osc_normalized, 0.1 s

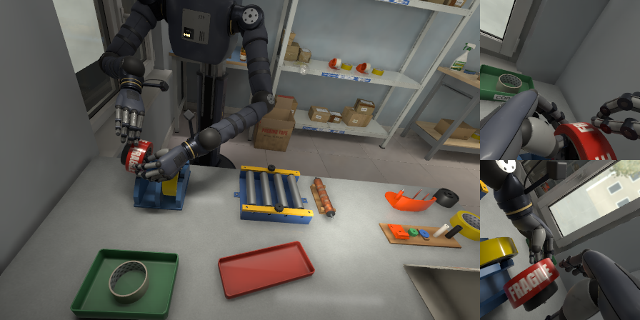R 638 40 215, 44 -4 -90, 65 70 29, 91, tips 15 -6 124, 21 100 126, 4 99 125, -13 100 122, -28 99 105. L 693 100 164, 23 -90 -37, -97 -24 -2, 10, tips 14 -32 125, 21 -56 126, 4 -59 126, -12 -52 122, -28 -53 109. Base. Camera 1115 471 628, -77 -14 -62, -29 95 14

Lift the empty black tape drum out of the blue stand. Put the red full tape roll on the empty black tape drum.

[-0.006, 0.007, 0.006, -0.043, 0.020, 0.180, -0.87, 0.000, 0.000, 0.000, 0.000, 0.000, 0.000, 0.000, 0.000, 0.000, 0.000, 0.000, 0.000, 0.000, 0.000, 0.000, 0.000, 0.002, -0.010, 0.015, 0.010, 0.012, 1.00, 0.000, 0.000, 0.000, 0.000, 0.000, 0.000, 0.000, 0.000, 0.000, 0.000, 0.000, 0.000, 0.000, 0.000, 0.000, 0.000, 0.000, 0.000]
